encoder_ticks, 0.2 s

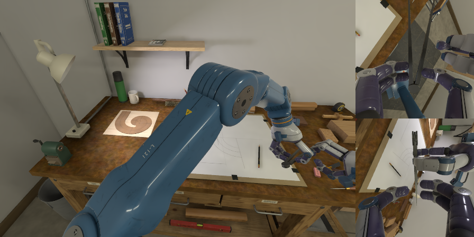R joints 124 -12 64 82 -57 -124, 719 76 1175, 25 84 -48, -8 51 86, 20, tips 0 -19 129, 12 17 130, -12 17 130. L joints 131 1 67 34 -63 66, 679 114 1147, 8 -50 -86, -16 -86 48, 22, tips 0 21 129, 12 -18 130, -12 -18 130. Torso joints 823. Camera 136 68 1601, 50 64 -58, 78 -62 -2
3459,1907,2777,2981,1399,641,20,0,-19,129,12,17,130,-12,17,130,3536,2057,2805,2430,1336,2797,22,0,21,129,12,-18,130,-12,-18,130,823

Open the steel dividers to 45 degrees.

3456,1909,2776,2984,1396,637,20,0,-19,129,12,18,131,-12,18,131,3536,2057,2803,2431,1335,2793,7,0,19,128,12,-16,129,-12,-16,129,823
